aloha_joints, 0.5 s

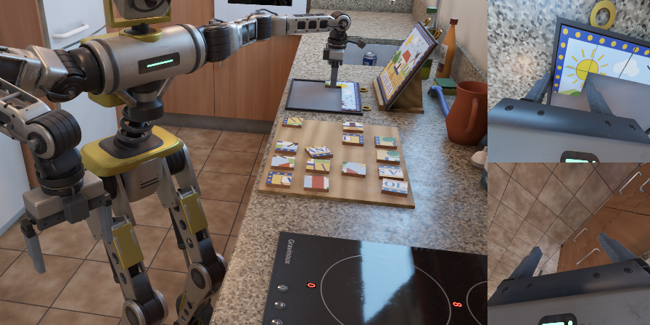R joints -33 118 22 101 111 -73 21, 410 -396 72, 0 0 -100, 0 100 0, 110. L joints 98 114 -94 56 -95 91 -22, 81 757 23, -1 0 -100, 59 -81 -1, 67. Torso joints 400. Base. Camera 1072 -652 584, -63 62 -47, 69 72 1
[1.706, 1.996, -1.635, 0.982, -1.657, 1.588, -0.380, 0.61, -0.569, 2.063, 0.390, 1.770, 1.942, -1.275, 0.375, 1.00, 0.400, 0.000, 0.000, 0.000]

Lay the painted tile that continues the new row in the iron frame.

[1.672, 1.995, -1.564, 1.000, -1.668, 1.632, -0.365, 0.61, -0.570, 2.063, 0.390, 1.770, 1.942, -1.275, 0.375, 1.00, 0.400, 0.000, 0.000, 0.000]
